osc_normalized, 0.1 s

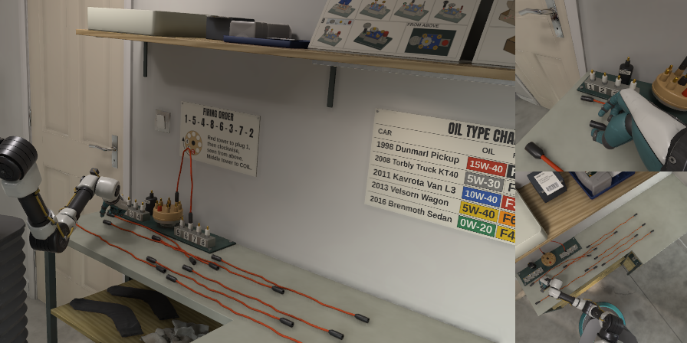R 642 -177 851, 25 53 -81, 91 -42 0, 14, tips 15 26 124, 15 68 125, 7 43 74, -10 40 66, -22 39 59. Base. Camera -1340 -1064 1595, 96 15 -25, 17 -98 6

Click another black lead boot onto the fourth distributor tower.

[0.014, -0.009, -0.031, 0.000, 0.000, 0.000, 0.70, 0.000, 0.000, 0.000, 0.000, 0.000, 0.000, 0.000, 0.000, 0.000, 0.000, 0.000, 0.000, 0.000, 0.000, 0.000, 0.000, 0.000, 0.000]
